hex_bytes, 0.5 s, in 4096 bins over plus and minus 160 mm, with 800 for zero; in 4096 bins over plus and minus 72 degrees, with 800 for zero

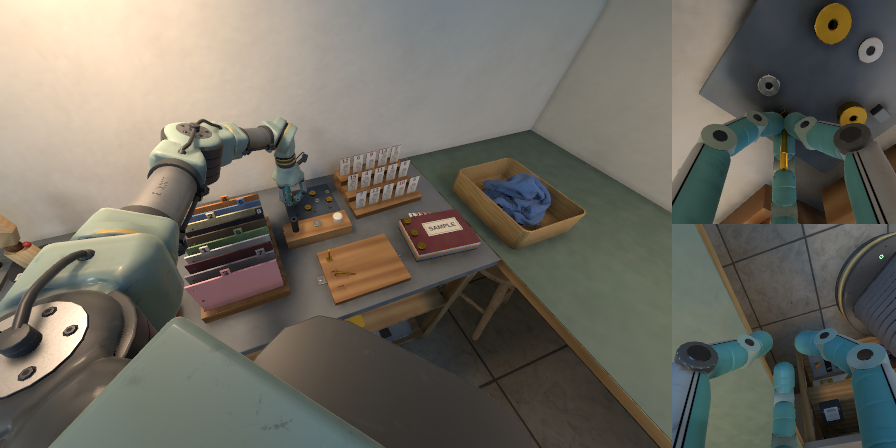R 583 382 -229, 0 100 0, -89 0 46, 22, tips 0 -19 147, 16 9 146, -16 9 146. L -147 596 632, 0 100 0, 100 0 0, 1, tips 0 9 146, 8 -4 146, -8 -4 146. Base. Head 28 48. Camera 624, 0 75 66, 100 0 0

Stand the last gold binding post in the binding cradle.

800800800800800800D828008008008008008008008008007C58166B78017FF81DFFF8007D87F47CD81D7E88358127EB800800800800800
